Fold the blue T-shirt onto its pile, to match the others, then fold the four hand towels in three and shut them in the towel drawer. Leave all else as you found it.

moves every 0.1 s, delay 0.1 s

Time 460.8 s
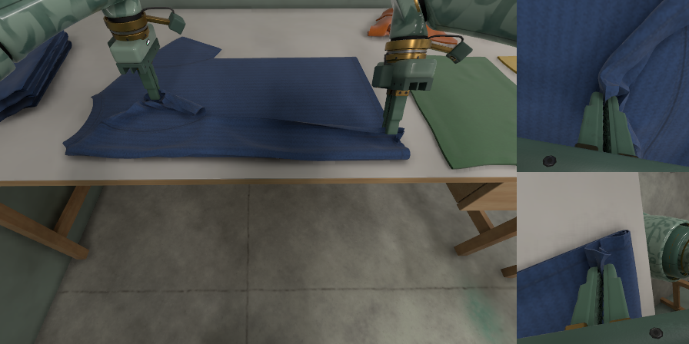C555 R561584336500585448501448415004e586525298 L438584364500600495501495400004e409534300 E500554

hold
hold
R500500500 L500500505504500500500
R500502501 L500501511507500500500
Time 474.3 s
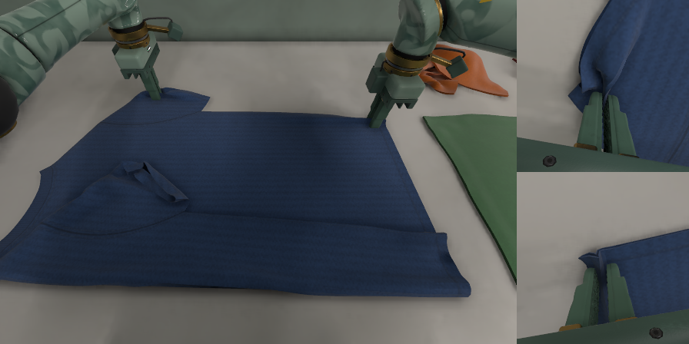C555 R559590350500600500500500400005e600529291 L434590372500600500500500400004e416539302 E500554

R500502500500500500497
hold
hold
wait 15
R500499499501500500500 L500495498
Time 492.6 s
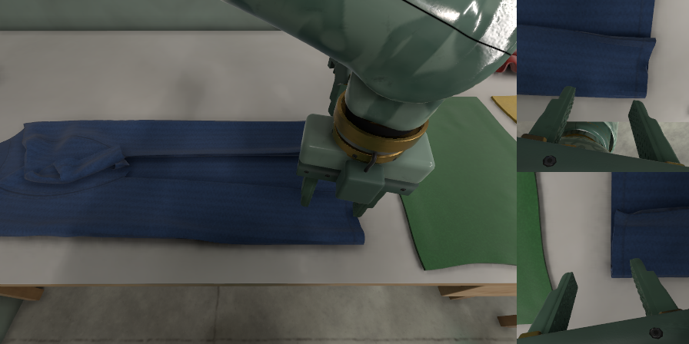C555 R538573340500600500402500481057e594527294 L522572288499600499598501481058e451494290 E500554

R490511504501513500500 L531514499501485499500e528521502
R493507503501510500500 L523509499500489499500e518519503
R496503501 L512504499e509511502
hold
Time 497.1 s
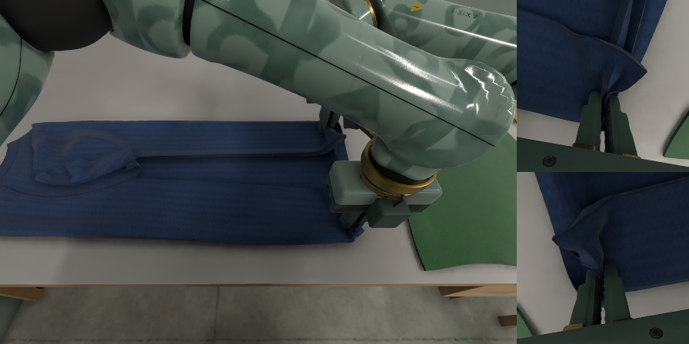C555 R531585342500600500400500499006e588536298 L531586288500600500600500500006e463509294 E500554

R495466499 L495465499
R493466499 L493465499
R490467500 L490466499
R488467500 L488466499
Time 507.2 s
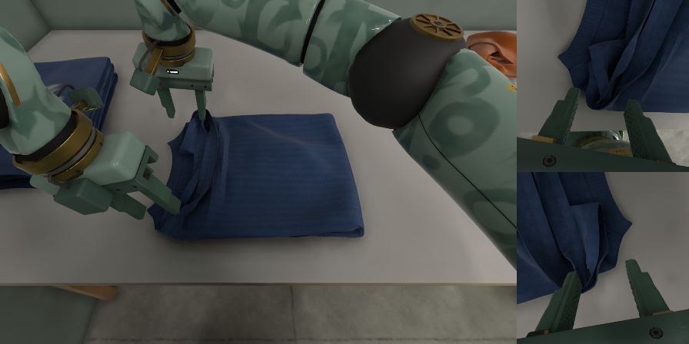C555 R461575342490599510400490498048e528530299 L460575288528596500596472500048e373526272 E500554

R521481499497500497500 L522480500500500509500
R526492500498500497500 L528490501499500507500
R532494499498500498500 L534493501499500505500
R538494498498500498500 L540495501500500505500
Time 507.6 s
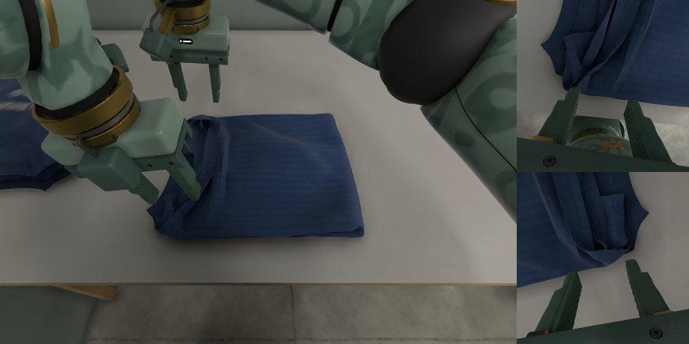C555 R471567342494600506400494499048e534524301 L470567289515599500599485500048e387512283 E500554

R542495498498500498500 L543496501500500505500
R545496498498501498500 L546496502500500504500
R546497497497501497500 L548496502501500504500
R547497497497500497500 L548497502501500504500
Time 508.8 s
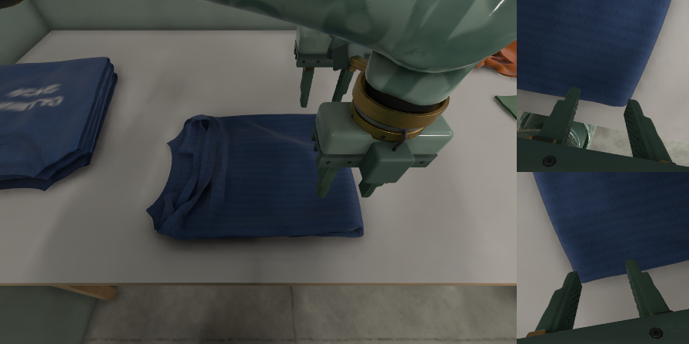C555 R526570340500600500400500500048e583524299 L526570292499600500600501501048e452503295 E500554

R522510499 L522511501
R511505499 L511505500
R503501499
hold
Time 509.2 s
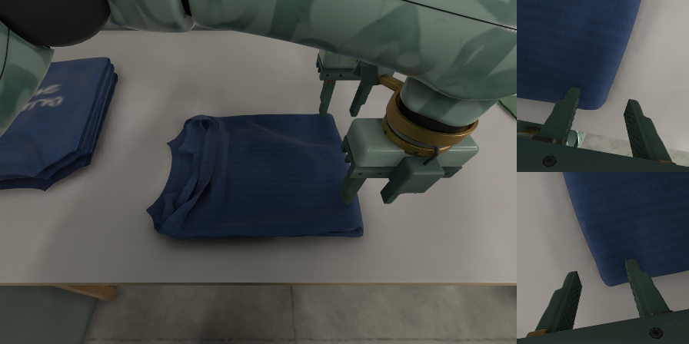C555 R534574340500600500400500500048e591528296 L534574292500600500600500501048e462508294 E500554

hold
hold
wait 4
R499502499 L500503500
R499507499 L500508500
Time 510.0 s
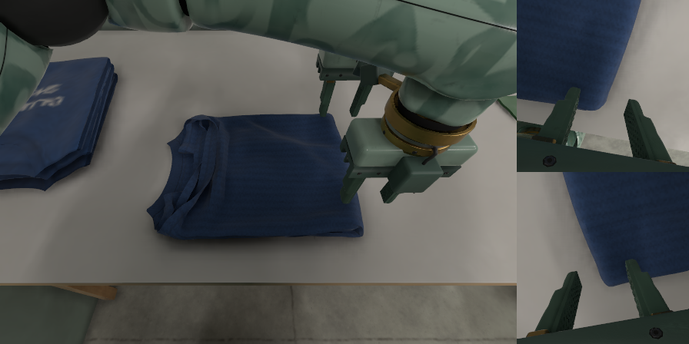C555 R534574340500600500400500500048e591528296 L534574292500600500600500501048e462508294 E500554

R500512499 L500513499
R500515499 L500516499
R499516499 L500518499
R499517500 L499518500
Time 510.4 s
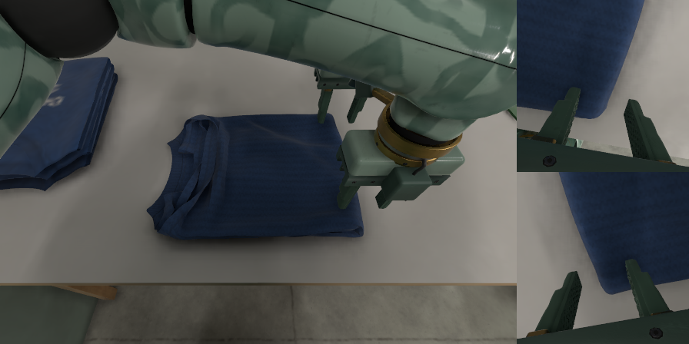C555 R533579340500600500400500500048e591531296 L534579292500600500600500501048e462511295 E500554

R499517500 L499518499
R499516499 L499517499
R499513499 L499514499
R500509499 L499510500
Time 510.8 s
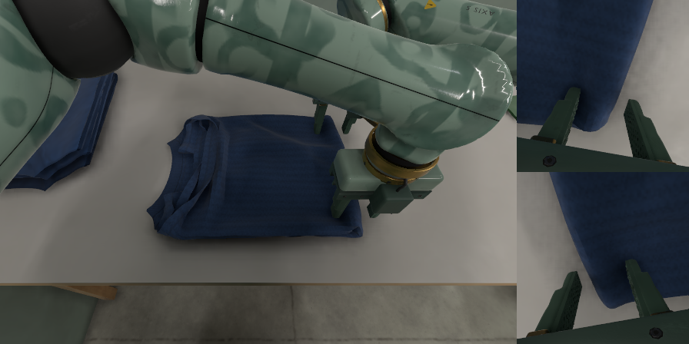C555 R533586340500600500400500500048e591535297 L533587292500600500600500501048e463515297 E500554

R500505499 L500505500
hold
hold
hold
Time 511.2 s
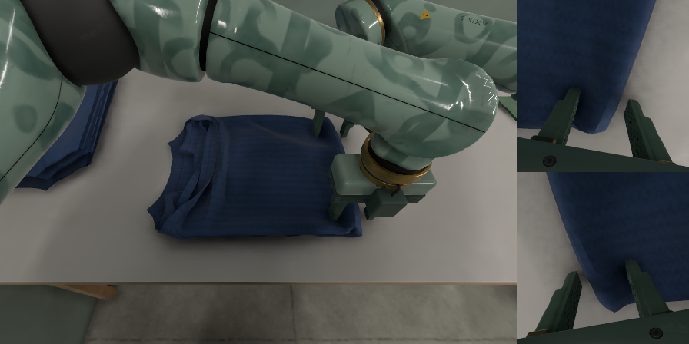C555 R533588340499600501400499500048e591537297 L533589292500600500600500501048e463517297 E500554

R500503499499500499493 L500504500500500500493
hold
hold
R501503500500500499493 L501504500500500499493
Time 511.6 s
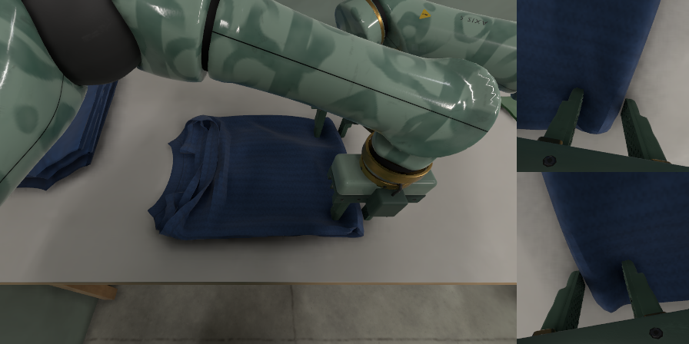C555 R533588340500600500400500500041e591537297 L533589292499600500600501500041e464517297 E500554

hold
R502503500499500500493 L501504500500500499493
hold
R502503500500500499493 L501504500500500499493
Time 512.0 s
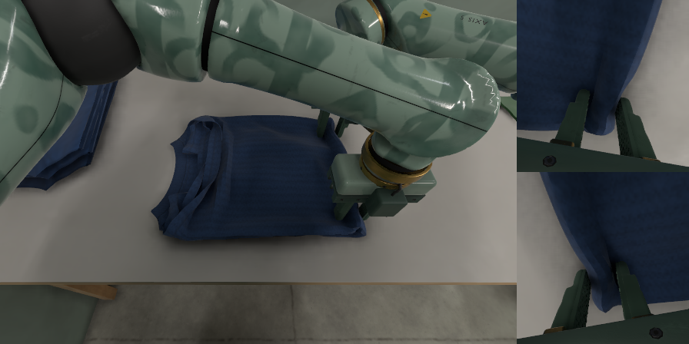C555 R533588340499600500400499500028e591537297 L533589293499600500600501500029e464517297 E500554

hold
R501503500500500499493 L501504499500500499493
hold
R501504500499500499493 L501504500500500499493
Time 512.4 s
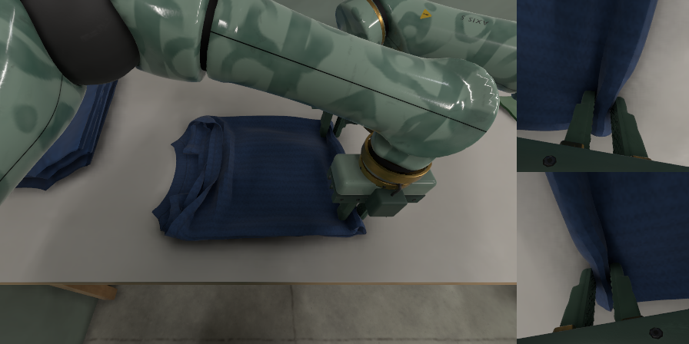C555 R533588340500600501400500500017e591537297 L533589292499600500600501500019e463517297 E500554

hold
R500503499500500500495 L501504500500500499495
hold
R501504500499500500497 L501504500500500500496
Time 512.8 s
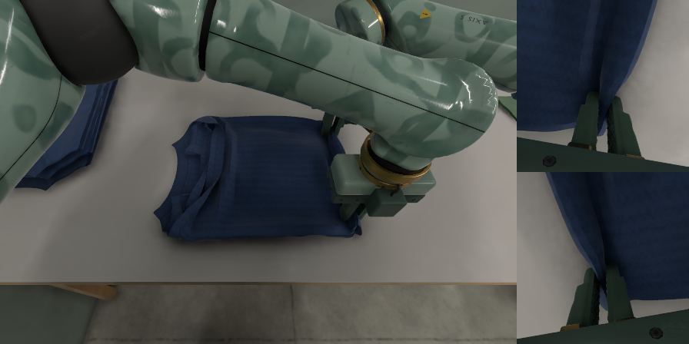C555 R533588340500600501400500500009e591536297 L533589292500600500600500500011e463517297 E500554

hold
hold
hold
R501503499500500499497 L501504500500500499497
hold
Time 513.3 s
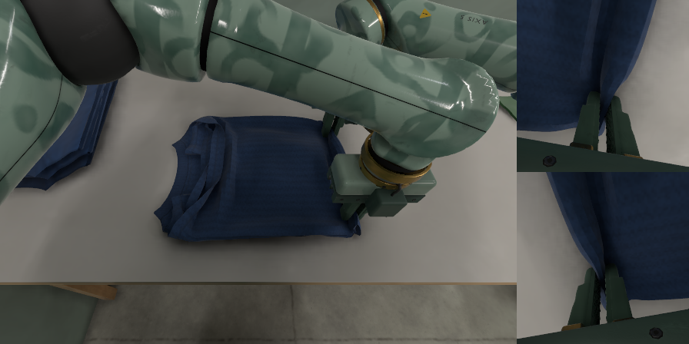C555 R533588340499600500400499500007e591537297 L533589293500600500600500500008e463517297 E500554

L501504500500500500497
hold
hold
R501499499e499496499 L501499499e499498499
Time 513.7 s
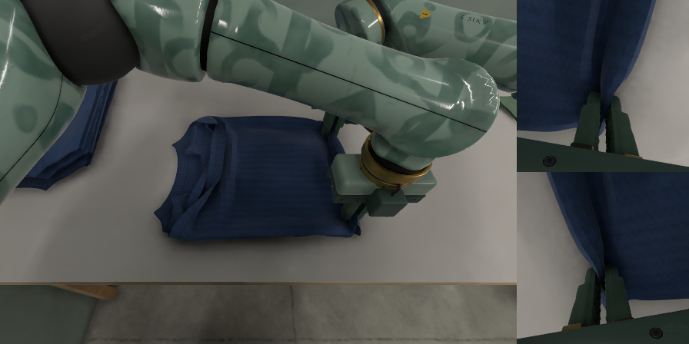C555 R533588340500600500400500499007e591536297 L533589293499600500600501500008e463517297 E500554

R501490499500500500500e498484496 L501491499e500487495
R500480499e497473493 L501481499e500476490
R500473499e495468493 L500474498501500499500e500471489
R500474499e495470493 L499474498e499474490
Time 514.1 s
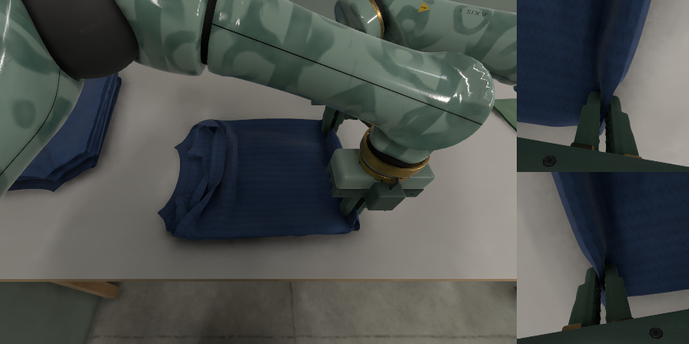C555 R533587342500600500400500499007e590536298 L533589295500600501600500500008e463517297 E500554

R500479500e494474493 L500479500e499479491
R500485500e493476494 L500484501499500500500e501483492
R500493500e494483496 L500492500e501491495
R500499500
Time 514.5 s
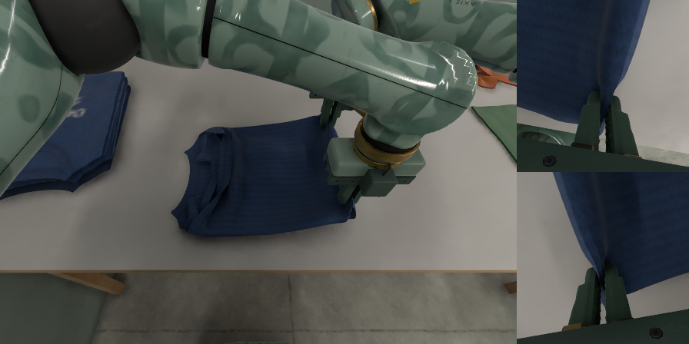C555 R533589348500600500400500499007e588533300 L533590301500600501600500500008e463516299 E500554

hold
hold
hold
hold
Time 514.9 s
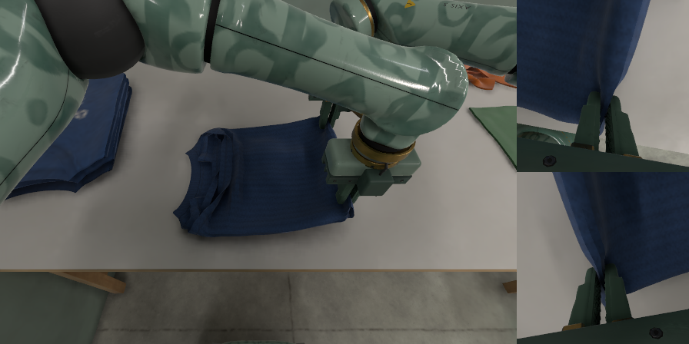C555 R533590348500600500400500499007e587532300 L533591301500600500600500500008e463516298 E500554

hold
R497493500 L497493500501500500500
R493485500500501500500 L493484499502500500500
R488475499500501501500 L489475498503500499500
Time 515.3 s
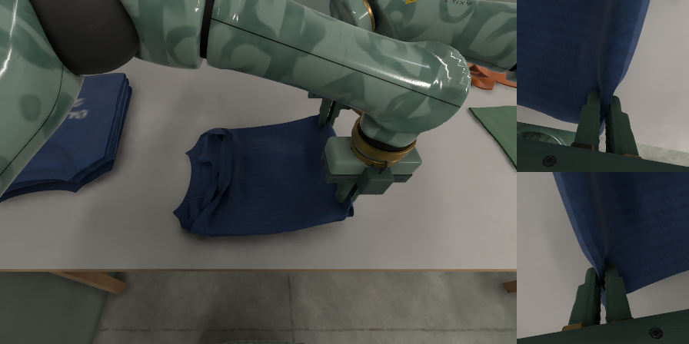C555 R532588348500600500400500500007e587531300 L532589301500600501600500500008e462515298 E500554

R485469499 L486469499504500499500
R484468499500501501500 L486466499505500499500
R483467499 L485466498505500499500
R485467499501500501500 L485466499505501499500
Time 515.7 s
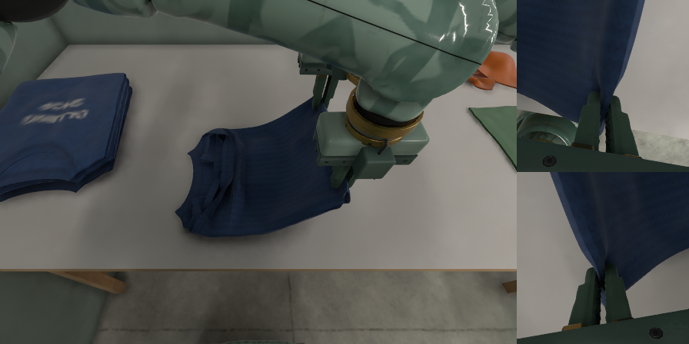C555 R526575348498600500400498501007e583525301 L527576301502600508600498500008e456506297 E500554

R486467499501500501500 L485466500505501499500
R489467500500501502500 L486466499505500499500
R491467501500502502500 L485466499505501499500
R493467500501504502500 L484466500505504500500
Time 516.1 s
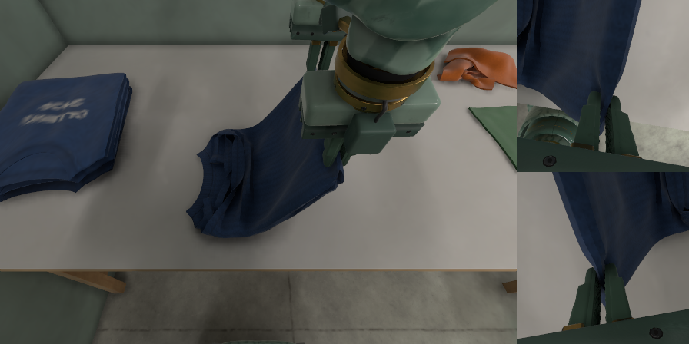C555 R520559348496600501400496502007e576515301 L520560301505598517600495498008e445493293 E500554

R495467500501507502500 L483466501505507502500
R497466501501508503500 L484466502505508502500
R497466501500509503500 L484467502505508502500
R497466501500509503500 L483467503505508502500
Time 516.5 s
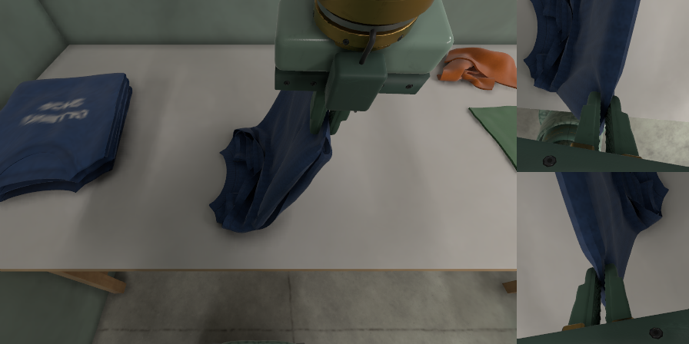C555 R518547349492600503401492511007e575510300 L513547301505597523599497489008e439487289 E500554

R497467501501508503500 L482467503505508502500
R497467500501508503500 L483466503505508502500
R497468500501508503500 L484468503505508503500
R498473500501507503500 L487473502504507502500
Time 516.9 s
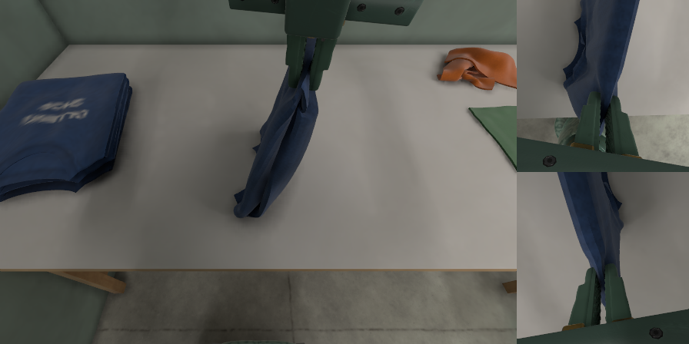C555 R517533349488599504404488524007e571503298 L506533303506595529597501476008e431482285 E500554

R499481500500505502500 L491481501503505501500
R499491501500503501500 L495490500
R500497500 L498497500
Le501502502
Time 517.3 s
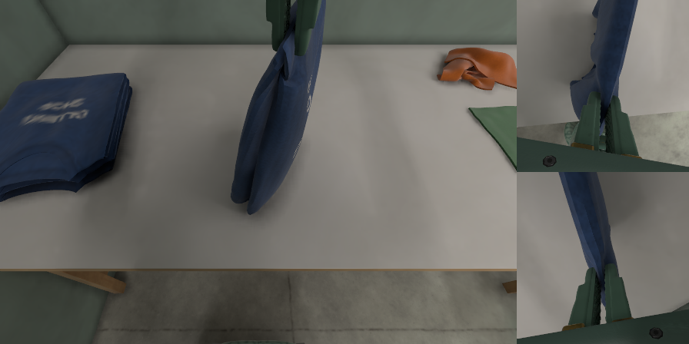C555 R516526349486599505406485530007e569499296 L503526304507594532596503471008e427480282 E500554

hold
R500499500
hold
hold
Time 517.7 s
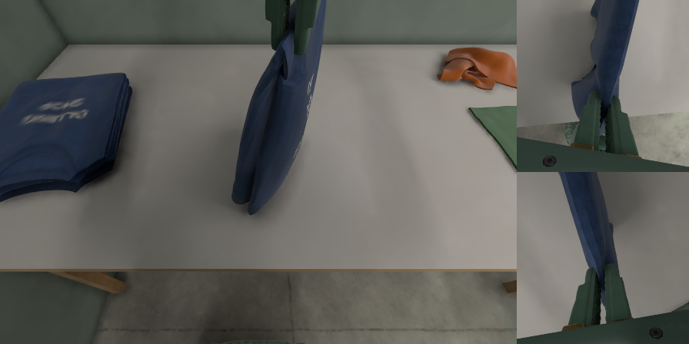C555 R517526349486599506406485530007e569499296 L503526304507594532596503471008e427480283 E500554

hold
hold
hold
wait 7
R500497498500503500500 L496497500501503501500
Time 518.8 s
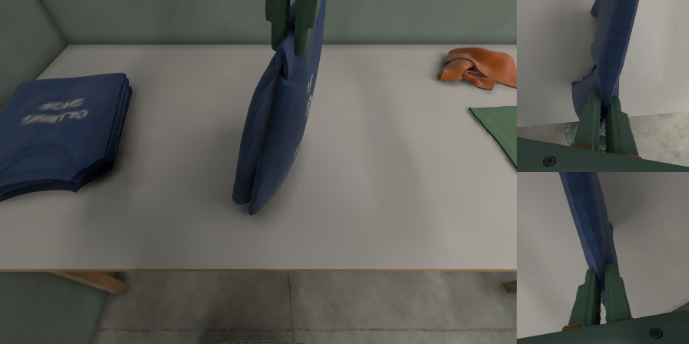C555 R517526349486599506406485530007e569499296 L503526304507594532596503471008e427480283 E500554

R499495497499506501500 L492495502501506502500
R499493495498509501500 L488493503501509502500
R499492494498511501500 L485492505501511503500
R500491493498512501500 L483491506501512503500
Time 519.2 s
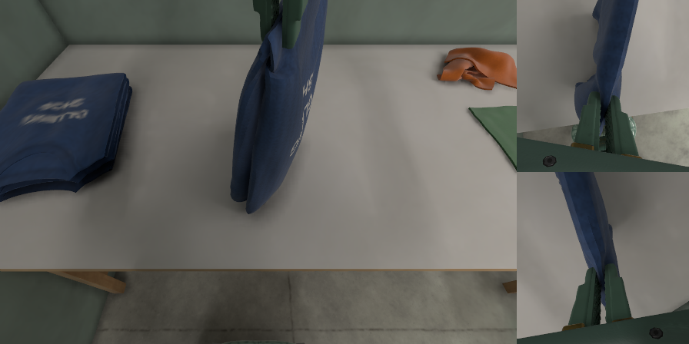C555 R516524348486599505408485537007e569498296 L500525305507594533593505463008e423481283 E500554

R500490492498512501500 L483490505501512503500
R500490492498512501500 L483490505501512503500
R500490492498512502500 L483491505501513503500
R500491493497512502500 L484491505501513504500
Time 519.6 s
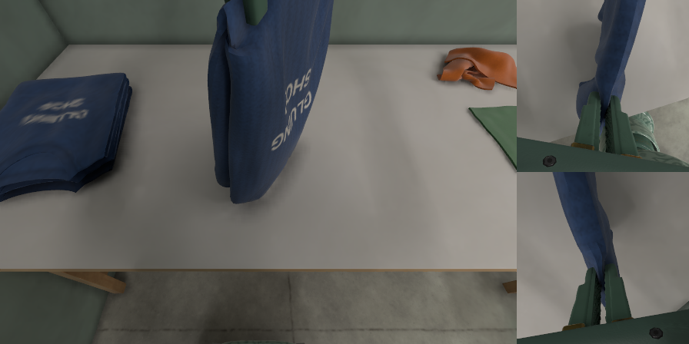C555 R516521345485599505417485553007e570496295 L492521308509594532585510447008e416484284 E500554

R499491493497512501500 L484491505501512504500
R499491493497512501500 L483491506501512503500
R498491494498512501500 L482492506501512503500
R498491495498512501500 L481492506502512503500
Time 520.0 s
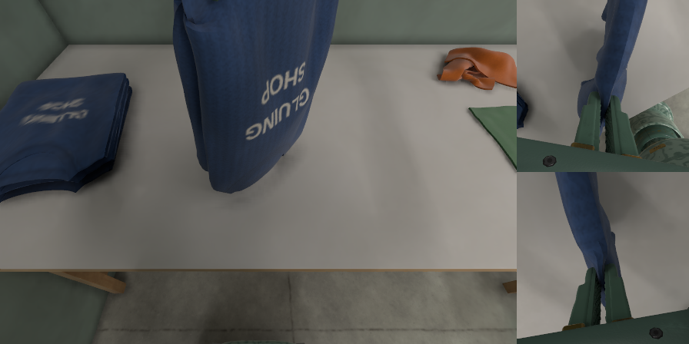C555 R516517343483599504428485568007e570495294 L485517310511594531572514432008e410487284 E500554

R498492495498512501500 L481492507502512503500
R497492496498512502500 L481493507501512505500e490509502
R495493498498511502500 L479493508501510506500
R491493499499511503500 L476493511501509508500
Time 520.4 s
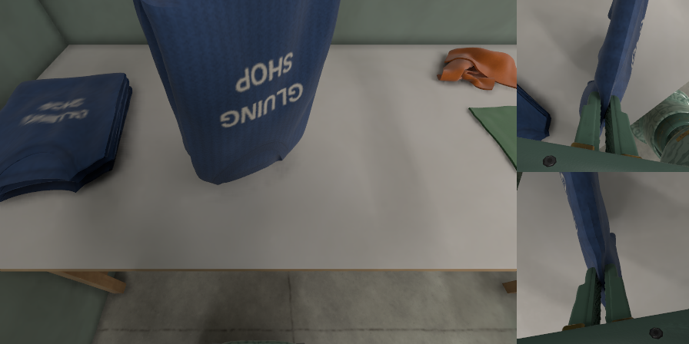C555 R515514341482598504442486580007e570494293 L477514313512594531558519421008e405491285 E500554

R486493499500510503500 L473493512502508510500
R482493499501509503500 L472493513502507511500
R479494500501509503500 L471493515503506511500e493494491
R477494500501509504500 L471494515503507511500e492494490
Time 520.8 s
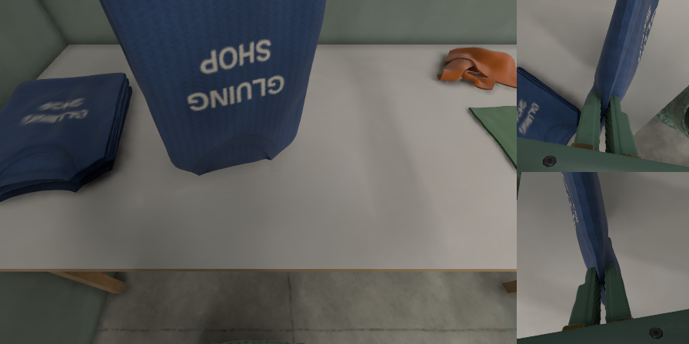C555 R509511341478597506455484588007e566493293 L466511319504595532545527415007e401491283 E500554

R476495499501510504500 L471494514502507511500e493494490
R477495498501510504500 L474495512502507511500e495495492
R479495496501509503500 L477495510502507511500e496496493
R481496494500509503500 L479496507501507511500e498494493
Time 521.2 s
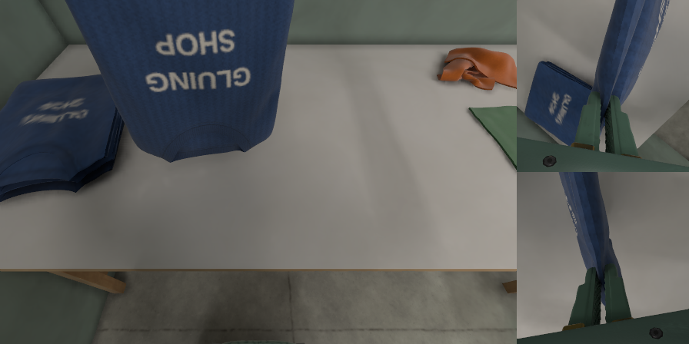C555 R498509341474596511470481594007e559494294 L453509326491593536529536411007e398489278 E500554

R482496493499510504500 L481497505499507511500e499492492
R484497490499510504500 L484497504498507510500e501492493
R485497488499510503500 L485497503497507510500e502494495
R486497487499510503500 L486498502497507511500e503494496
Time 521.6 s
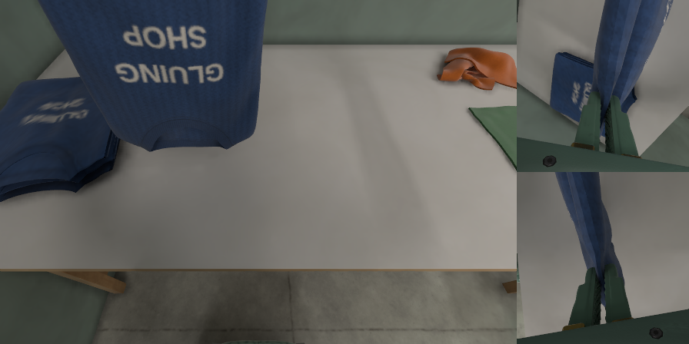C555 R491508338471595513483481597007e557494295 L446508328483592535515538409007e398486276 E500554

R486497485499510503500e499505503 L486497502497507511500e503492494
R487498483499510504500 L487497502497507510500e503492494
R488498482499510504500 L487497502497507510500e503493494
R488498482499511503500 L487498502497507510500e502495496
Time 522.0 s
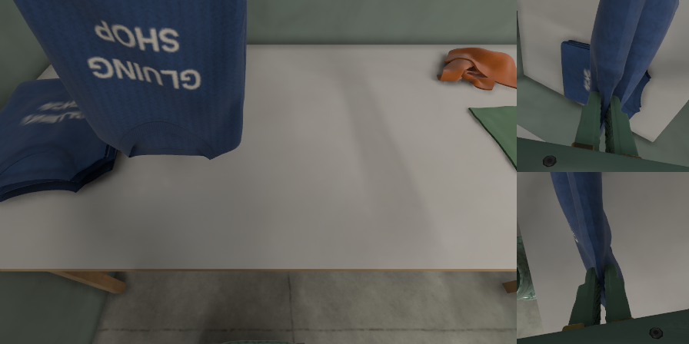C555 R485507332469594517499482598007e556496296 L440507330472590533500534406007e399484274 E500554

R488497482499510503500 L488497501497507510500e502495496
R487497482498510503500 L487497501497507511500e503495496
R488497483498510503500 L488498502497507511500e503495495
R490498487499508503500 L490498502497506508500e502496496
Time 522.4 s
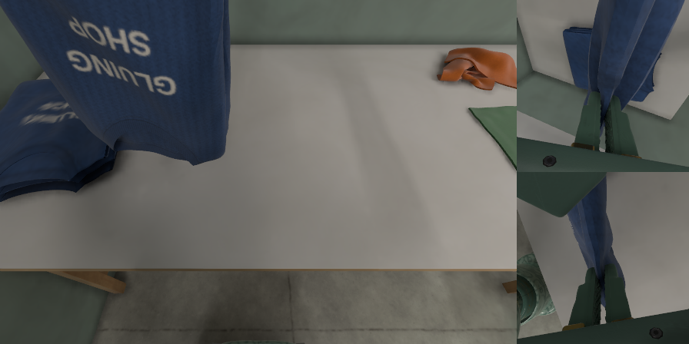C555 R480506324468593520515484598007e554496296 L434506331462587532485529405007e399481272 E500554

R493498491500506502500 L492498501498504506500e500497497
R497498494 Le500498498
R499499497 L499499500500501501500
hold
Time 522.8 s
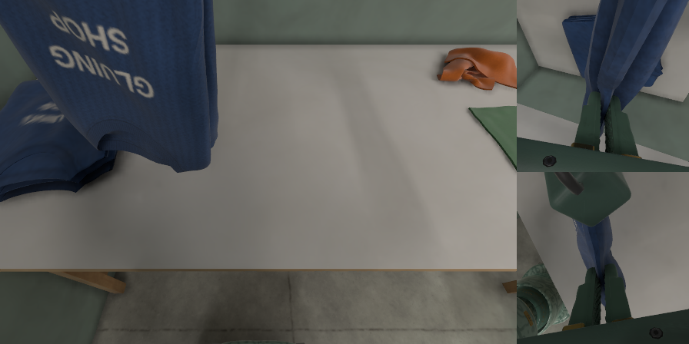C555 R477506320467592522524486596007e553496296 L431506332457584532477524406007e400480271 E500554

hold
hold
hold
L499499499500500501500
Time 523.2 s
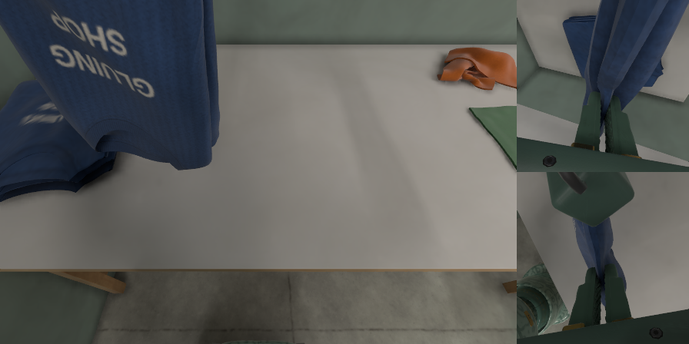C555 R476506320467592522524486596007e553496296 L431506332457585532477524406007e400480271 E500554

hold
hold
hold
hold
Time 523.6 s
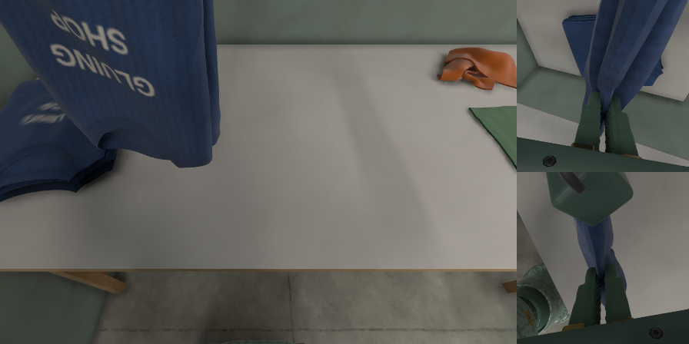C555 R476506320467592522524486596007e553496296 L431506332457584532477524406007e400480270 E500554

hold
hold
hold
hold
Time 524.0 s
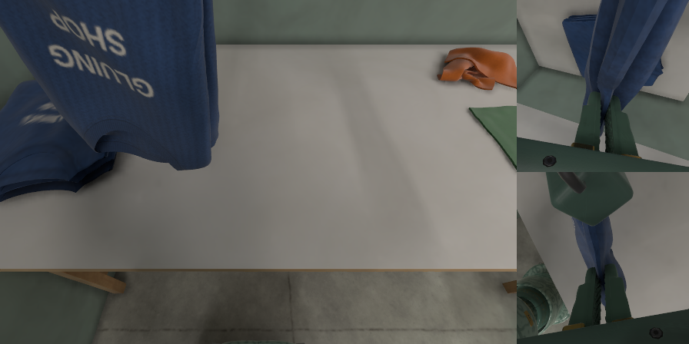C555 R476506320467592522524486596007e553496296 L431506332457584532477524406007e400480270 E500554

L500500499
hold
hold
hold
hold
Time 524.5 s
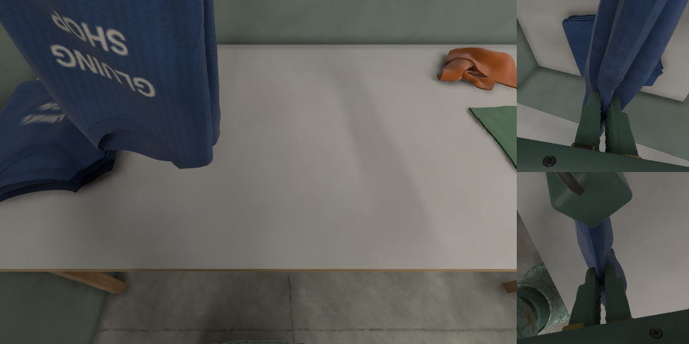C555 R476506320467592522524486596007e553496296 L431506332457584532477524406007e400480270 E500554

hold
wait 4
B500501501
B503503510
B507507524
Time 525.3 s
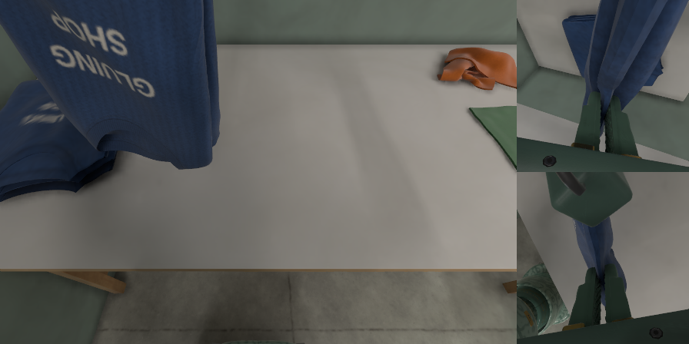C555 R476506320467592522524486596007e552496296 L431506332457584532477524406007e400480270 E500554

B511512539
B514516553
B516519562
B518521568
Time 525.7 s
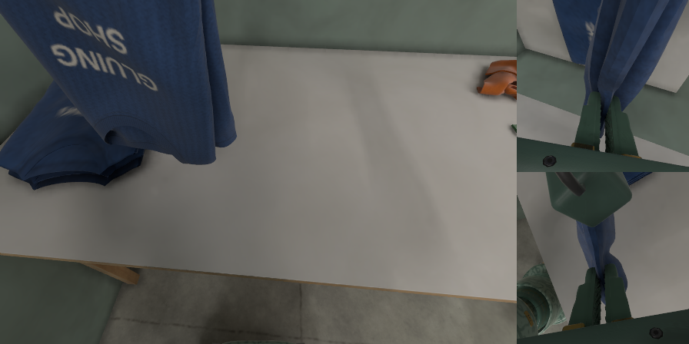C555 R476506320467592522524486596007e552496296 L431506332457584532477524406007e400480270 E500554

B519522570
B518521567
B516518559
R502498498500500501500 B513515548
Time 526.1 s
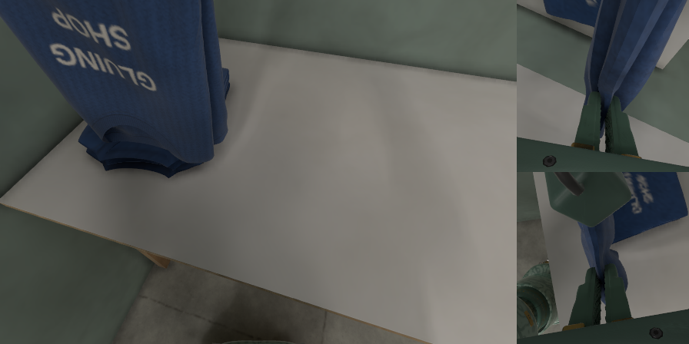C555 R476506320467592522524486596007e553496296 L431506332457584532477524406007e400480270 E500554

B509511534
B505505519
hold
hold
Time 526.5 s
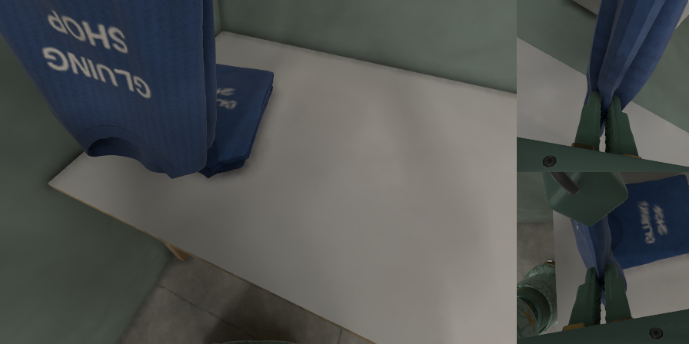C555 R477506321467592522524486596007e554497296 L431506332457585532477524406007e401480270 E500554

hold
hold
hold
hold
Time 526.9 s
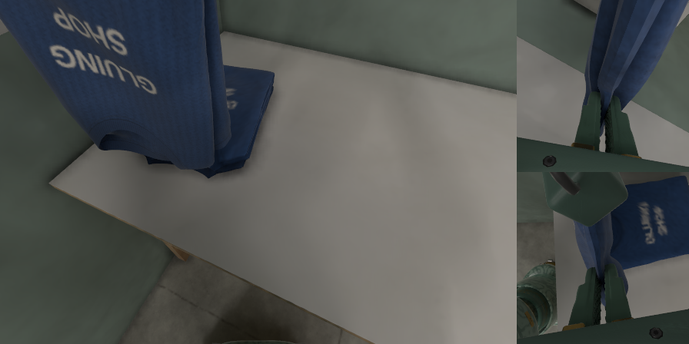C555 R477506321467592522524486596007e553497296 L431506332457584532477524406007e400480270 E500554

hold
hold
hold
hold
